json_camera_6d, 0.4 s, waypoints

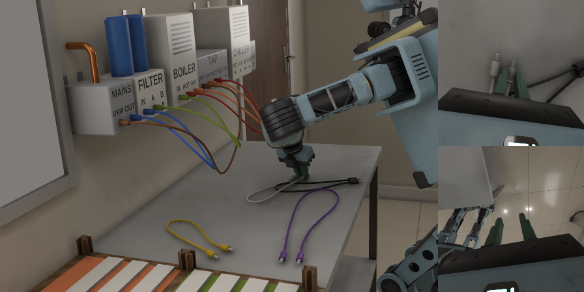R 632 -247 2063, 7 96 27, 28 -28 92, 35. L 279 97 1733, 34 73 59, 78 12 -61, 15. Base. Camera 613, -7 -96 -28
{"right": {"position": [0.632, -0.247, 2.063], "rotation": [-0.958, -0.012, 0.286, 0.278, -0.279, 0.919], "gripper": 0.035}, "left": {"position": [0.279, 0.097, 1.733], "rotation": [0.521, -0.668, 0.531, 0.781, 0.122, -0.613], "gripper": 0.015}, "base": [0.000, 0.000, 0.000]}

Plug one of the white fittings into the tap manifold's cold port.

{"right": {"position": [0.632, -0.247, 2.063], "rotation": [-0.958, -0.012, 0.287, 0.278, -0.279, 0.919], "gripper": 0.035}, "left": {"position": [0.290, 0.039, 1.739], "rotation": [0.413, -0.689, 0.596, 0.861, 0.082, -0.501], "gripper": 0.000}, "base": [0.000, 0.000, 0.000]}
